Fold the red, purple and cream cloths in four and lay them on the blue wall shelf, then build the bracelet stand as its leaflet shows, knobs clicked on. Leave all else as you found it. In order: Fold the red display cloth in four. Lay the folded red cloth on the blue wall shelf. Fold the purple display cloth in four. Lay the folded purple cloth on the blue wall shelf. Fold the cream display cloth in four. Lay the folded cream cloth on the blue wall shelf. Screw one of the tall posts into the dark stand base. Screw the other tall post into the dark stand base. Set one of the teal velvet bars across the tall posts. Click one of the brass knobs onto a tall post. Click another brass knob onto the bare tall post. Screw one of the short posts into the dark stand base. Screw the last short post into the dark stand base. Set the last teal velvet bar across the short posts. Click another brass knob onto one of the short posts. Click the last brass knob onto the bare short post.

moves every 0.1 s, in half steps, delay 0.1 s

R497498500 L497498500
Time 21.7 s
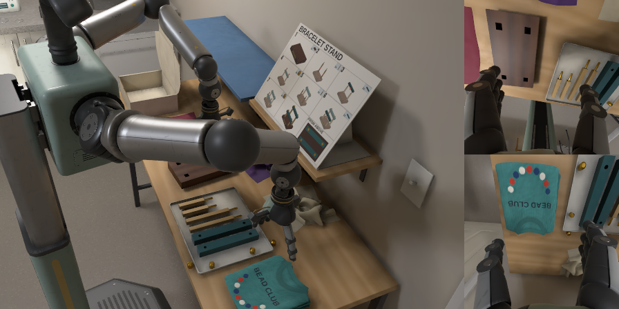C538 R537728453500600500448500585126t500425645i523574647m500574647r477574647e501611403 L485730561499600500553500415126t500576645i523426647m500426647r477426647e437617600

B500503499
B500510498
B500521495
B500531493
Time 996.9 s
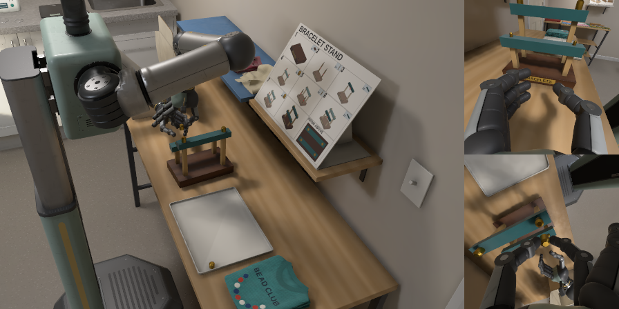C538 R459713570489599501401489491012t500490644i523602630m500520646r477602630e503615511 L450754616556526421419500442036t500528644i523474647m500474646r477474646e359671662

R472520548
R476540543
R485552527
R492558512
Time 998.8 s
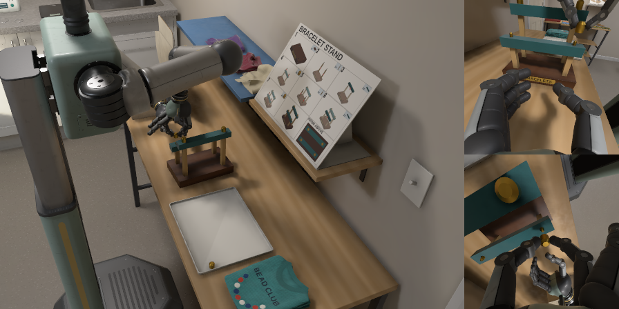C538 R452732583489599502401489492012t500490644i523602630m500520646r477602630e497628526 L451754616556526421419500442036t500528644i523474647m500474646r477474646e359671662

hold
R500500497
R498502496
R500504494
R500506494
R500506494
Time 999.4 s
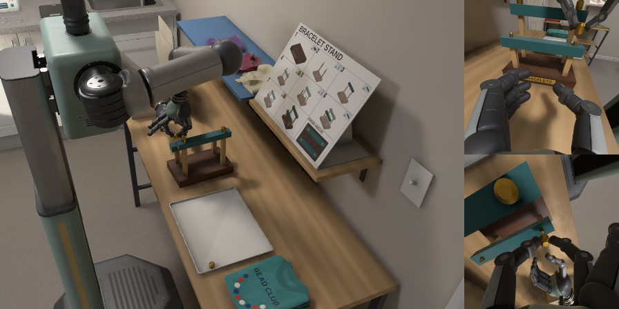C538 R452733583489599501401489492012t500490644i523602630m500520646r477602630e497628526 L451754616556526421419500442036t500528644i523474647m500474646r477474646e359671662

R500508494
R501508493
R500506494
R500504494
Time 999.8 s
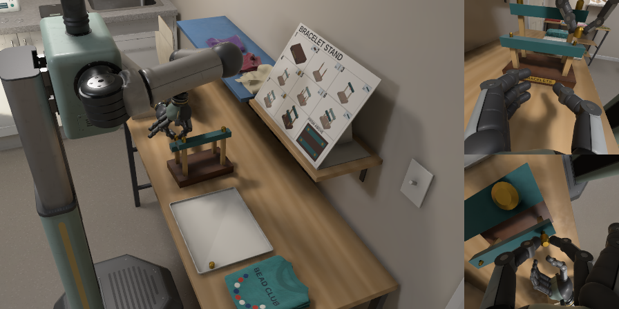C538 R453735582489599501401489492012t500490644i523602630m500520646r477602630e497629526 L451754616556526421419500442036t500528644i523474647m500474646r477474646e359671662

R498502496
R498502496
hold
hold
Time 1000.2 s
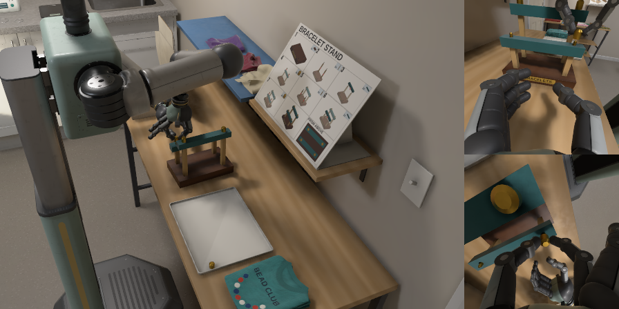C538 R453736581489599502401489492012t500490644i523602630m500520646r477602630e497630526 L451754616556526421419500442036t500528644i523474647m500474646r477474646e359671662

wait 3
R497500497
hold
R499502499
R499504499
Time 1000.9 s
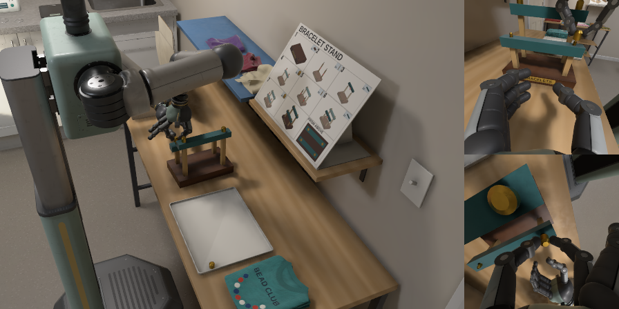C538 R453737581489599501401489492012t500490644i523602630m500520646r477602630e497630526 L451754616556526421419500442036t500528644i523474647m500474646r477474646e359671662

R500504497
R500502497
R500502497
R497504497
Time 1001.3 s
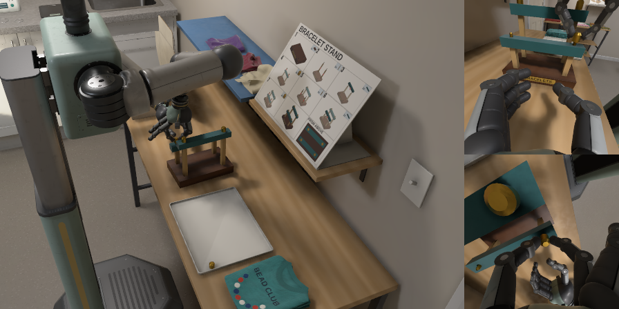C538 R453738582489599501401489492012t500490644i523602630m500520646r477602630e497631526 L451754616556526421419500442036t500528644i523474647m500474646r477474646e359671662

R497504497
R500504497
R500502497
hold
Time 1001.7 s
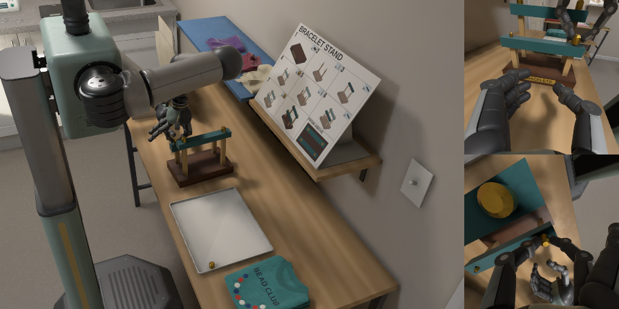C538 R452739582489599501401489492012t500490644i523602630m500520646r477602630e497632526 L451754616556526421419500442036t500528644i523474647m500474646r477474646e359671662

R498500496
R498500496500498500500
hold
hold
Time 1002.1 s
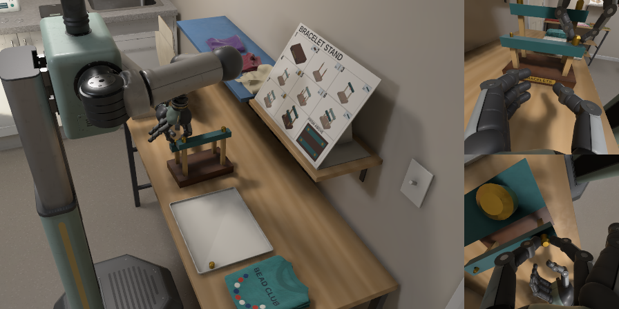C538 R452739581489599501401489491012t500490644i523602630m500520646r477602630e497632526 L451754616556526421419500442036t500528644i523474647m500474646r477474646e359671662

hold
hold
R499500499
hold
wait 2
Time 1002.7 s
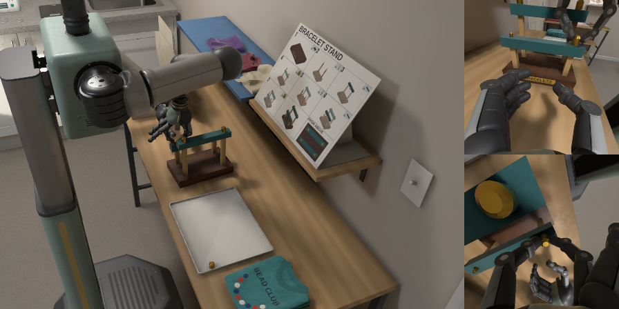C538 R452739582489599501401489491012t500490644i523602630m500520646r477602630e497632526 L451754616556526421419500442036t500528644i523474647m500474646r477474646e359671662

Rt500493499m500506500
Rt500495498m500505500
Rt500495498m500505499
Rt500492500m500504500
Rt500494502m500502501
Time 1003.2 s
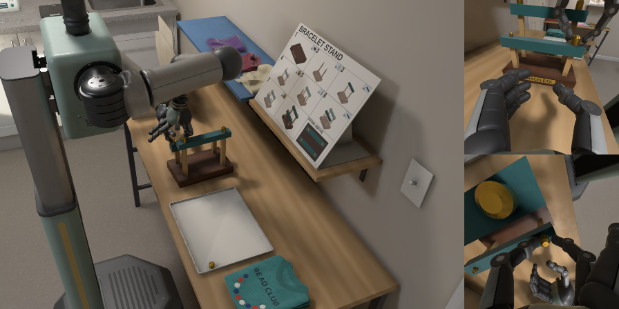C538 R452739582489599501401489491021t500486643i523602630m500525646r477602630e497632526 L451754616556526421419500442036t500528644i523474647m500474646r477474646e359671662

hold
hold
Rm500499500
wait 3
R498496496
R498494496501500499500
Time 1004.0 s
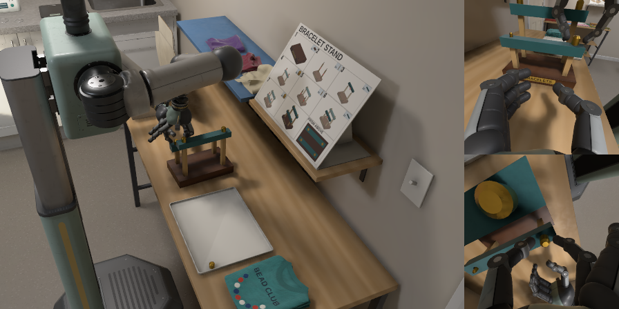C538 R452739581489599501401489491028t500480645i523602630m500526647r477602630e497632526 L451754616556526421419500442036t500528644i523474647m500474646r477474646e359671662

R497490497
R496488499501500499500
R496488499500500497500
R494488497501500496500
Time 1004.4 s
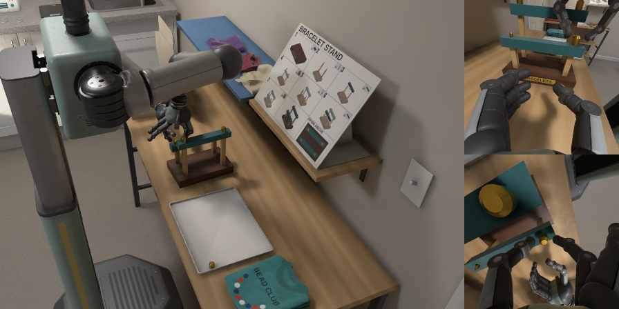C538 R452738581490599502401490491028t500480645i523602630m500526647r477602630e497631526 L451754616556526421419500442036t500528644i523474647m500474646r477474646e359671662

R494486497
R496488496501500499500
R497490497
hold
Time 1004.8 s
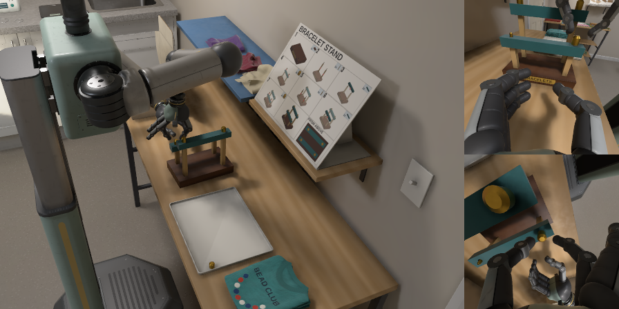C538 R451735581492600503401492491028t500480645i523602630m500526647r477602630e497630527 L450754616556526421419500442036t500528644i523474647m500474646r477474646e359671662

R497496497
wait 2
R500498497
hold
Rt500508500m500492500
Rt500510500m500486500
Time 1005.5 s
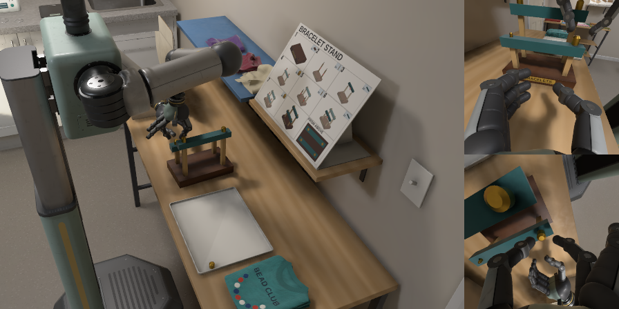C538 R451735581492600503401492491028t500480645i523602630m500526647r477602630e497629527 L451754616556526421419500442036t500528644i523474647m500474646r477474646e359671662

Rm500486500
Rm500486498
hold
hold
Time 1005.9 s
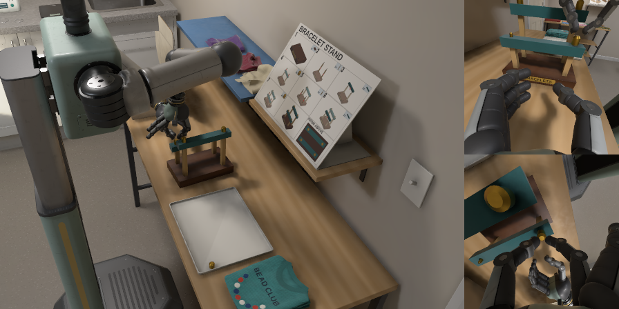C538 R451735581492600503401492491005t500489645i523602630m500512647r477602630e497629527 L451754616556526421419500442036t500528644i523474647m500474646r477474646e359671662

hold
Rm500499500
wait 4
R497500497
R497502497
R497504500
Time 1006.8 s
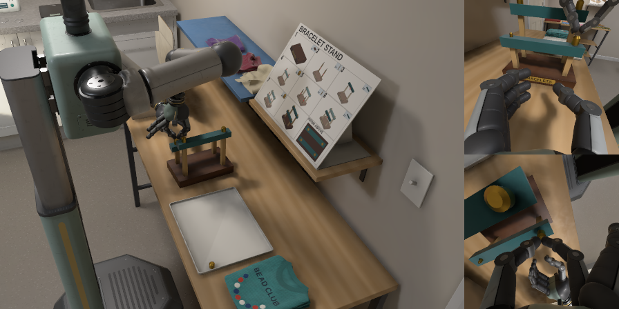C538 R451735581492600503401492491000t500490645i523602630m500507645r477602630e497629527 L451754616556526421419500442036t500528644i523474647m500474646r477474646e359671662

R497504500
R499504499
R499504499
R497504497
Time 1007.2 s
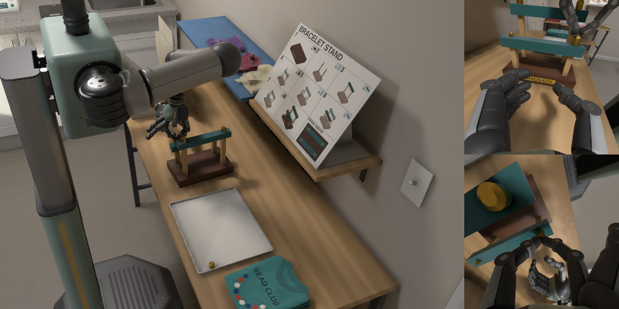C538 R451736582492600503401492491000t500490645i523602630m500507645r477602630e496630527 L451754616556526421419500442036t500528644i523474647m500474646r477474646e359671662

R498506496m500499500
R500508497t500501501
R500510497t500502501m500498500
R498512496m500497500
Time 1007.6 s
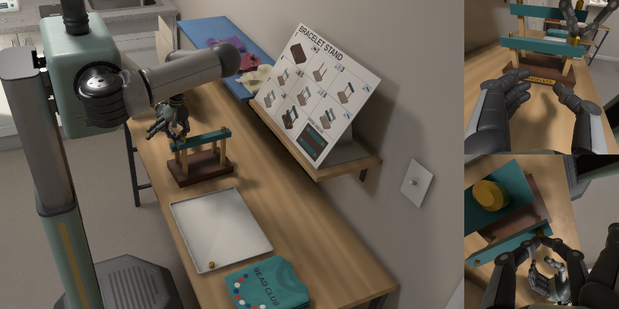C538 R451736582492600503401492491000t500490645i523602630m500507645r477602630e496630527 L450754616556526422419500442036t500528644i523474647m500474646r477474646e359671662

R500514494t500502501m500496500
R500516494t500502500m500495499
R501518496
R500520494t500499499m500497499
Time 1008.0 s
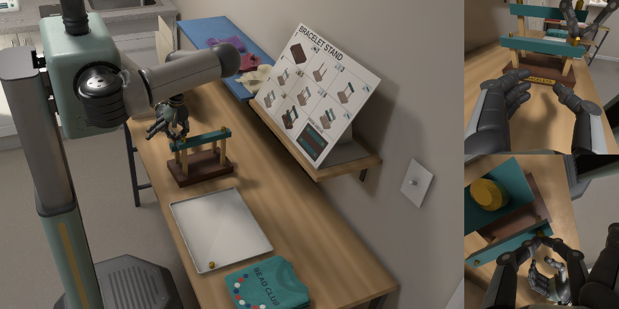C538 R450737582492600503401492491000t500491645i523602630m500508646r477602630e496631528 L450754616556526421419500442036t500528644i523474647m500474646r477474646e359671662

R500520494t500498499m500496499
R500520494t500497499m500494499
Rm500494499
Rm500494500
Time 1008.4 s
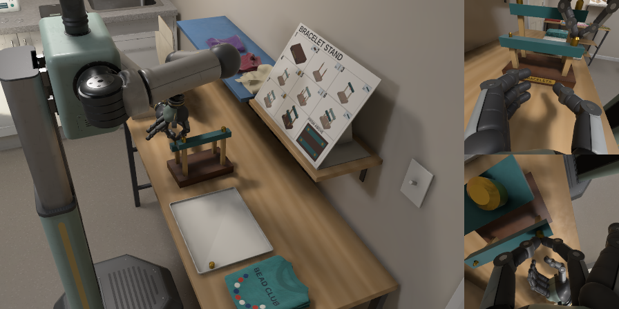C538 R450737582492600503401492491000t500489644i523602630m500506644r477602630e496631528 L450754616556526421419500442036t500528644i523474647m500474646r477474646e359671662

Rt500502501m500495501
hold
hold
Rt500504501m500502501
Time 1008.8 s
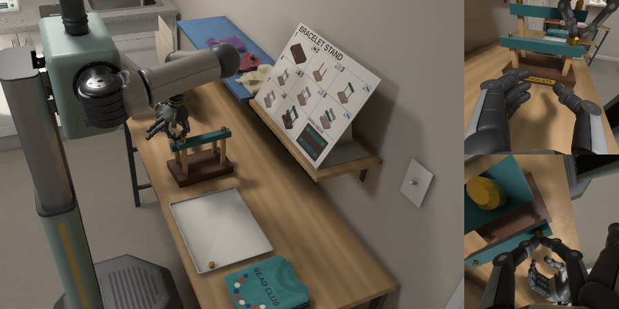C538 R450737582492600503401492491000t500488645i523602630m500505645r477602630e496631528 L450754616556526422419500442036t500528644i523474647m500474646r477474646e359671662

R503516494t500506501m500503501
R501512493t500507500m500504501
R500508494t500506500
R500502494t500503500m500498500
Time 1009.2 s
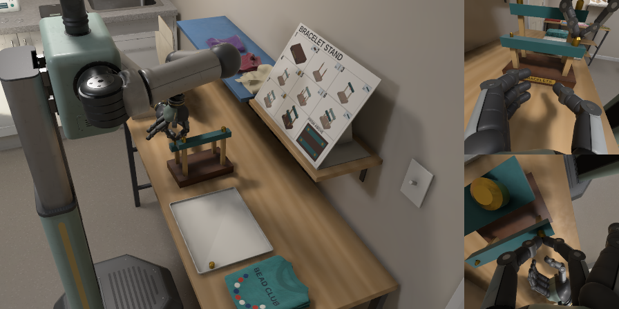C538 R451737582492600503401492491000t500493645i523602630m500510646r477602630e496631527 L451754616556526421419500442036t500528644i523474647m500474646r477474646e359671662

R497498494t500499500m500495500
R497496494
Rt500495499m500494498
Rt500495498m500494498
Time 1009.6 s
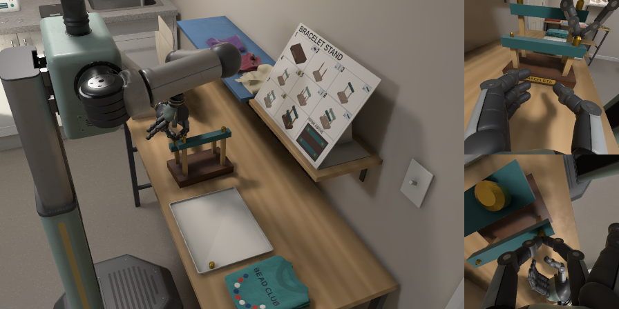C538 R451736582492600503401492491000t500492646i523602630m500508647r477602630e496630527 L451754616556526421419500442036t500528644i523474647m500474646r477474646e359671662

Rt500496499m500498499
R499498499t500499500
Rt500502501m500501500
hold
Rt500492500m500505500
Rt500493499
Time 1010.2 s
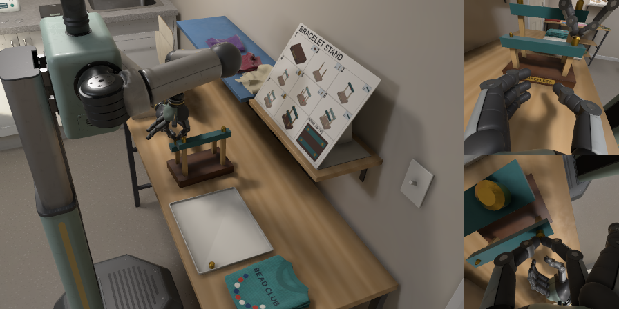C538 R451736582492600503401492491000t500489645i523602630m500506646r477602630e496630527 L451754616556526421419500442036t500528644i523474647m500474646r477474646e359671662

Rt500493499
Rt500491500m500505500
Rm500505500
Rm500506501
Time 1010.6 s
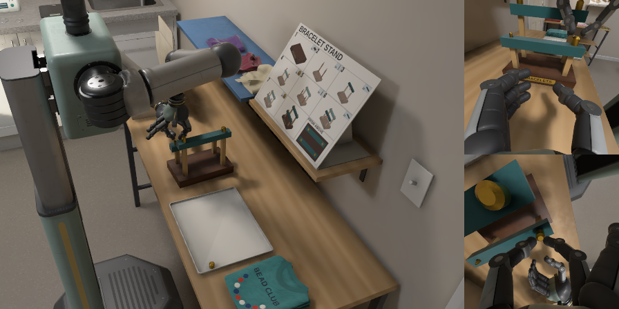C538 R451736582492600503401492491012t500481644i523602630m500511645r477602630e496630527 L451754616556526421419500442036t500528644i523474647m500474646r477474646e359671662

Rm500507501
Rm500507501
Rt500499500m500506501
Rm500504500
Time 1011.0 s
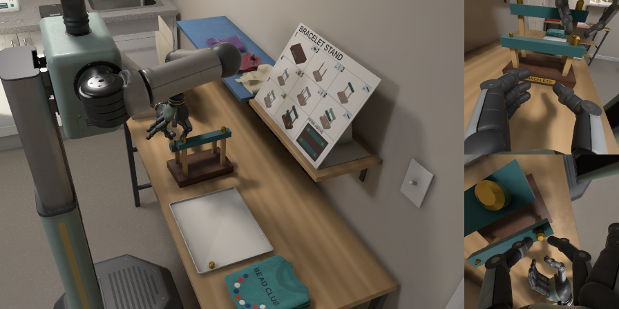C538 R451736582492600503401492491024t500476645i523602630m500518646r477602630e496630527 L451754616556526421419500442036t500528644i523474647m500474646r477474646e359671662

hold
hold
R498500496501500499500m500501500
R498504496
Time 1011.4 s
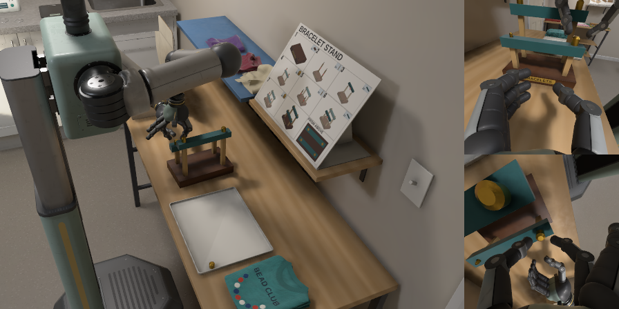C538 R451736582492600503401492491029t500476645i523602630m500522646r477602630e496630527 L451754616556526421419500442036t500528644i523474647m500474646r477474646e359671662

R500508497500500497500
R500510497500500497500
R498510496500500497500
R498510496501500496500
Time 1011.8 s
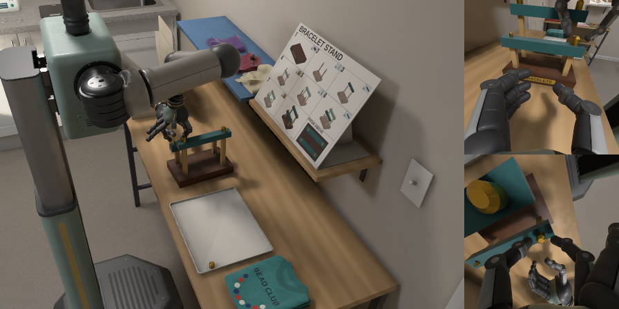C538 R451738582494600503401494491029t500476645i523602630m500523646r477602630e496631528 L451754616556526421419500442036t500528644i523474647m500474646r477474646e359671662

R500508497
R500504497
hold
hold
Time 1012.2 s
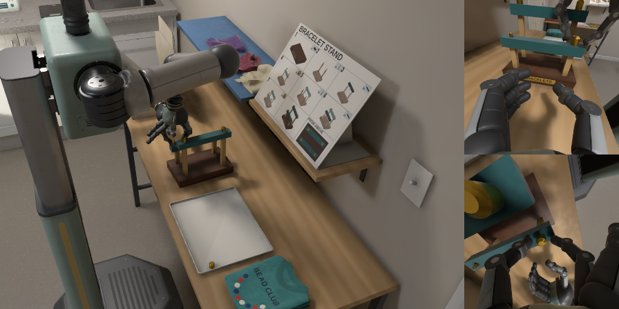C538 R451740582495600503401496491029t500476645i523602630m500523646r477602630e495632529 L451754616556526421419500442036t500528644i523474647m500474646r477474646e359671662

Rt500508500m500496501
Rt500511499m500491498
Rt500511498m500491497
Rt500512497m500491497
Rt500512497m500491497
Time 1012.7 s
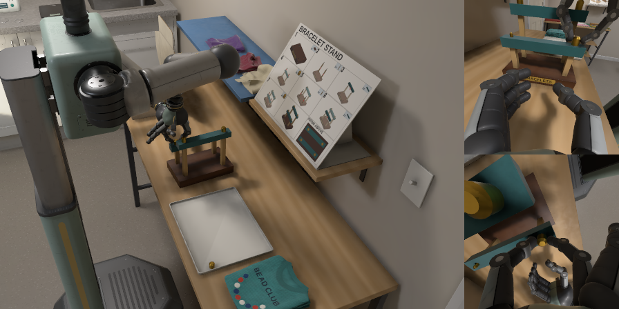C538 R451740582495600503401496491014t500484644i523602630m500516645r477602630e495632529 L451754616556526421419500442036t500528644i523474647m500474646r477474646e359671662

hold
Rm500490496
Rm500489496
Rt500508497
hold
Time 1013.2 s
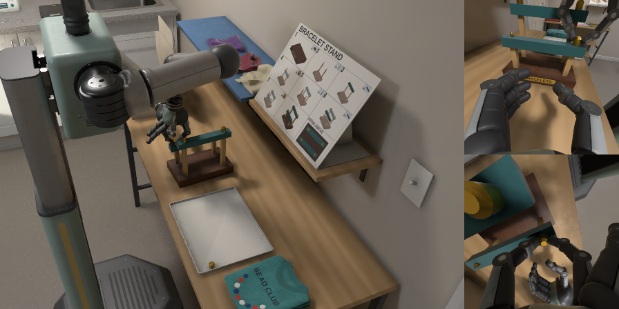C538 R451740582495600503401496491013t500487645i523602630m500518646r477602630e495632529 L451754616556526421419500442036t500528644i523474647m500474646r477474646e359671662

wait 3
R498496496
R498494496
hold
R499496499
R499496499
hold
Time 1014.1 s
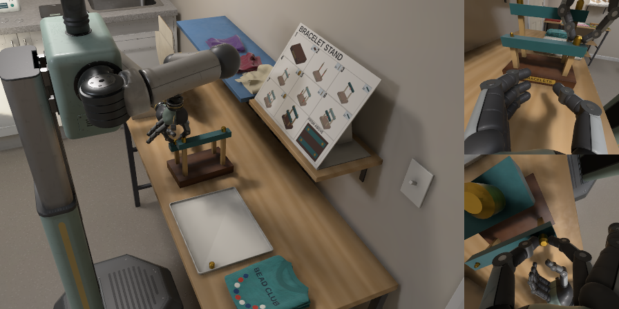C538 R451739582495600503401496491013t500487645i523602630m500518646r477602630e495632529 L451754616556526421419500442036t500528644i523474647m500474646r477474646e359671662

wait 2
R500500497
R500502497
R498504496
hold
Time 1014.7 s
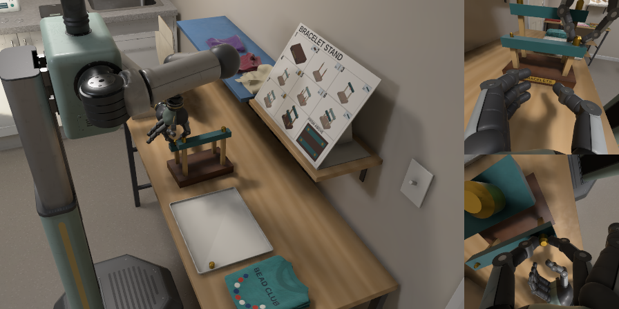C538 R451739582495600503401496491013t500487645i523602630m500518646r477602630e495632529 L451754616556526421419500442036t500528644i523474647m500474646r477474646e359671662

hold
R499500499
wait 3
Rt500493499m500505500
Rt500495498m500504499
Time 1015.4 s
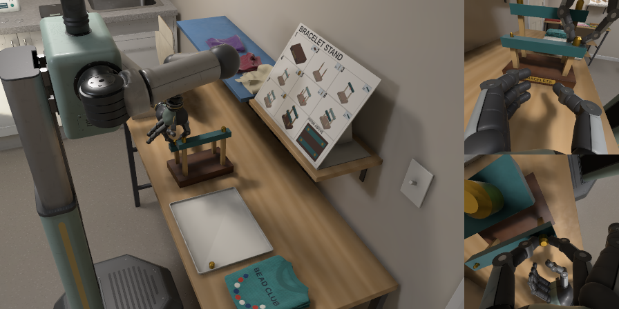C538 R451740582495600503401496491013t500487645i523602630m500518646r477602630e495632529 L451754616556526421419500442036t500528644i523474647m500474646r477474646e359671662

Rt500495498m500504499
Rt500492500m500504500
Rt500493501m500502501
Rt500495502
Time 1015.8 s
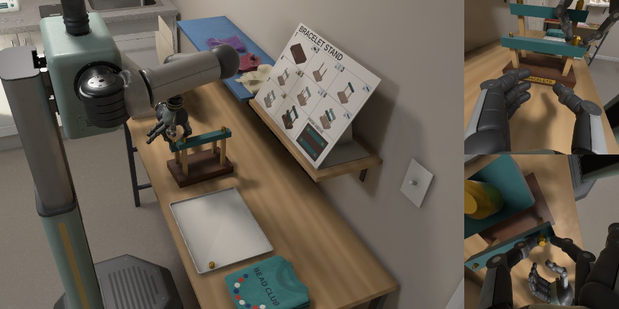C538 R451740582495600503401496491025t500480643i523602630m500522645r477602630e495632529 L451754616556526421419500442036t500528644i523474647m500474646r477474646e359671662

Rm500500501
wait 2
R500492497t500499500
R500484497
R497470497e496476502
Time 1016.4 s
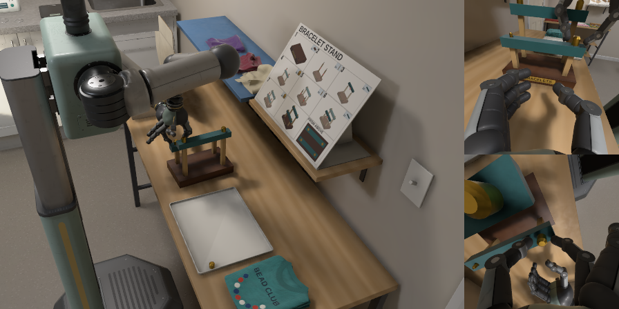C538 R451739582495600503401496491029t500476645i523602630m500523646r477602630e495632529 L451754616556526421419500442036t500528644i523474647m500474646r477474646e359671662

R497456497
R500438497
R503424494501498499500
R510418487503496500500
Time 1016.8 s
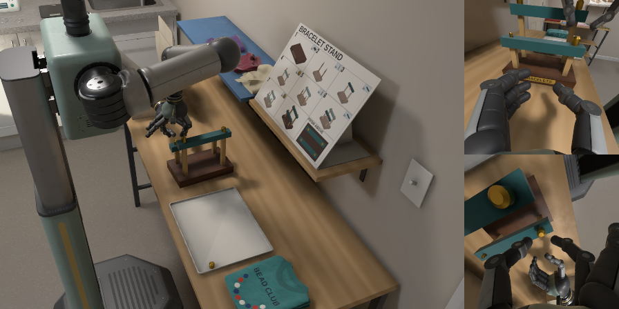C538 R451730582495600504401496491030t500475645i523602630m500523646r477602630e496625527 L450754616556526421419500442036t500528644i523474647m500474646r477474646e358671662

R516420483504496501500
R523444475504496501500
R522474471
R514492480501498501500
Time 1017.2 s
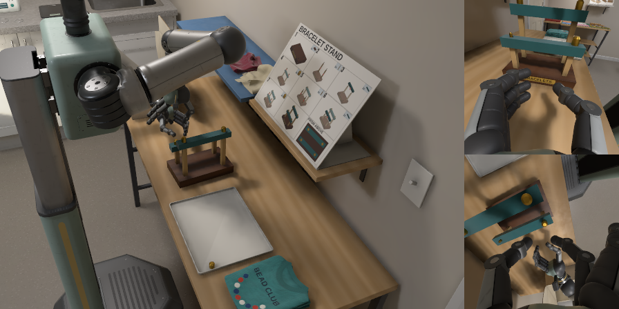C538 R454715579495600506401496488030t500475645i523602630m500523646r477602630e499616519 L450754616556526421419500442036t500528644i523474647m500474646r477474646e358671662

R503498491
hold
hold
R515498473
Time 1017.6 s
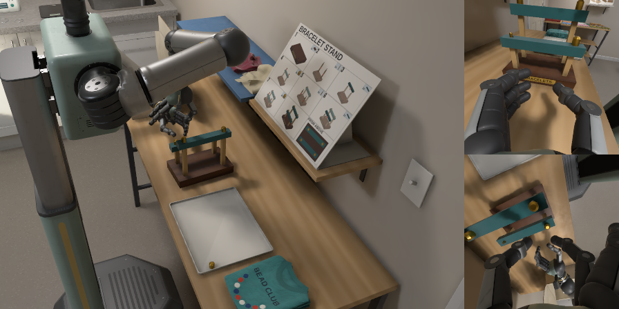C538 R456714576494600507401495487030t500475645i523602630m500523646r477602630e501615516 L451754616556526421419500442036t500528644i523474647m500474646r477474646e358671662

R531498447503498500500e524492446
R540498431
R543498425503498500500
R543500419503496500500
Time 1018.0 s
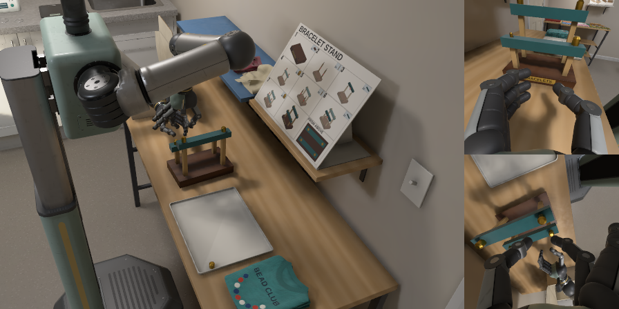C538 R462714568495600508401496486030t500475645i523602630m500523646r477602630e505614506 L451754616556526421419500442036t500528644i523474647m500474646r477474646e359671662

R541498418503496500500
R537498420501496501500
R536500421501498501500e508500401
R532502425501498501500
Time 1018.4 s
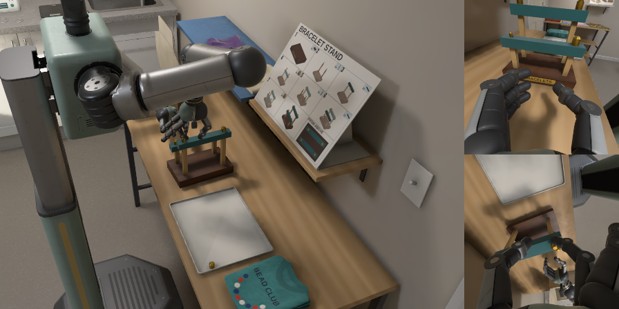C538 R471714551494599510402496483030t500475645i523602630m500523646r477602630e510615484 L451754616556526421419500442036t500528644i523474647m500474646r477474646e359671662

R528504430501496501500
R526510431503496500500
R525518433503498500500
R523528434501498501500
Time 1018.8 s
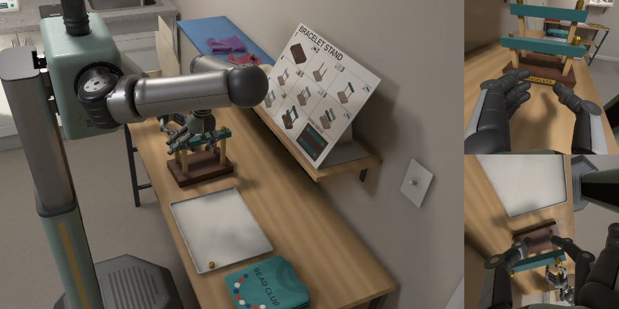C538 R478715536493599512402496481030t500475645i523602630m500523646r477602630e510617464 L451754616556526421419500442036t500528644i523474647m500474646r477474646e359671662

R526536434501496501500e484528424
R525542436503496500500e481530421
R525544436504496501500e474534423
R524546437
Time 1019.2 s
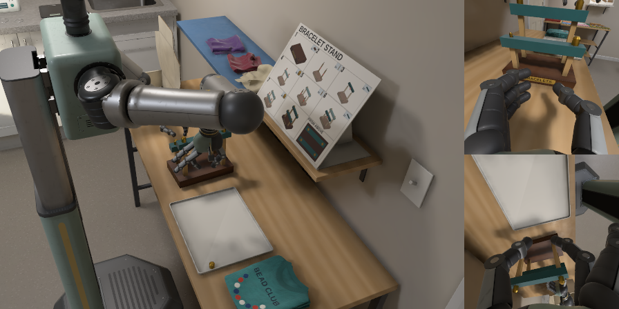C538 R484723522493599514402496478030t500475645i523602630m500523646r477602630e506623446 L451754616556526422419500442036t500528644i523474647m500474646r477474646e359671662

R524548440503498500500
R524548440503496500500
R524548440503496500500
R524546443503496500500
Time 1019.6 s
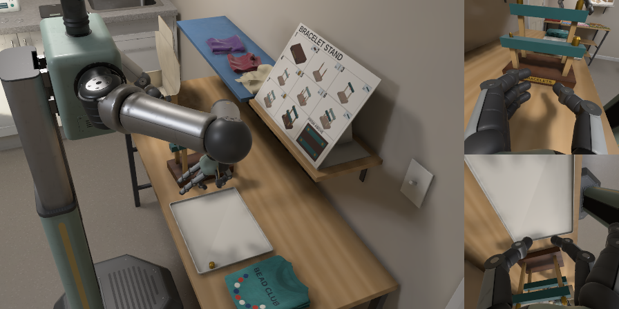C538 R490733508492598516403496476030t500475645i523602630m500523646r477602630e499631430 L451754616556526422419500442036t500528644i523474647m500474646r477474646e359671662

R522544441503498500500e465530450
R519540441503498500500e459528453
R515538440501498501500
R508536439501498501500
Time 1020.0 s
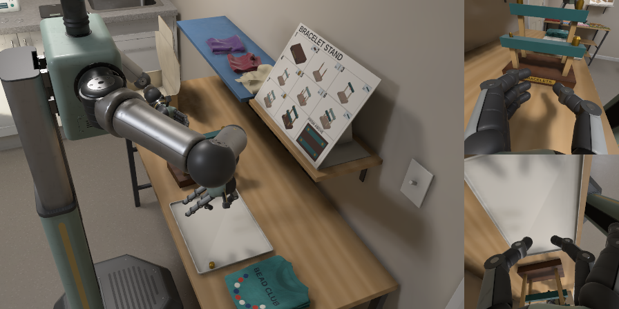C538 R495743496491598517404496474030t500475645i523602630m500523646r477602630e491637419 L451754616556526422419500442036t500528644i523474647m500474646r477474646e358671662

R502536436
R494536434501498499500
R487534432
R484536430501498501500
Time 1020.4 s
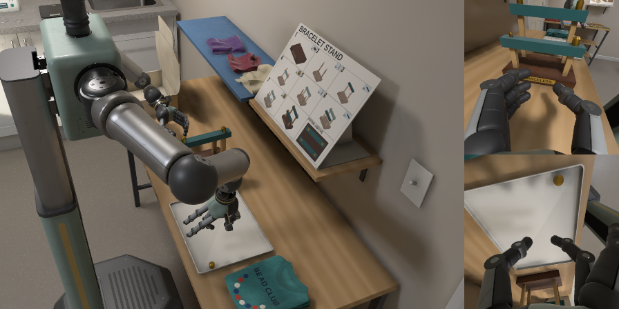C538 R496752482490598518404496472030t500475645i523602630m500523646r477602630e482640410 L451754616556526422419500442036t500528644i523474647m500474646r477474646e358671662

R480536431501498501500
R481528441
R483522454
R488514469500498500500
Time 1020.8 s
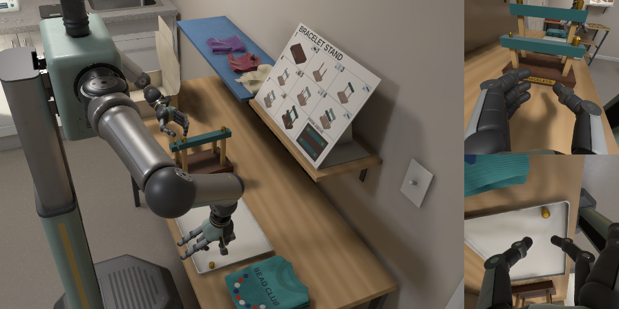C538 R493759467490598518404496471030t500475645i523602630m500523646r477602630e472642403 L451753615556526422419500442036t500528644i523474647m500474646r477474646e358671662

R492508482
hold
R499500499
hold
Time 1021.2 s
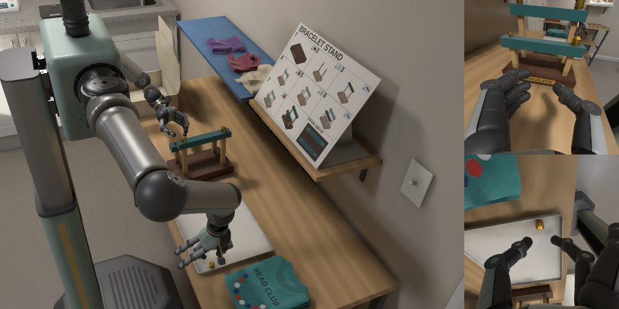C538 R491761462490598518405495470030t500475645i523602630m500523646r477602630e469642401 L451754616556526422419500442036t500528644i523474647m500474646r477474646e359671662

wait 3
R497500500
hold
hold
R499498501
hold
hold
R499500499
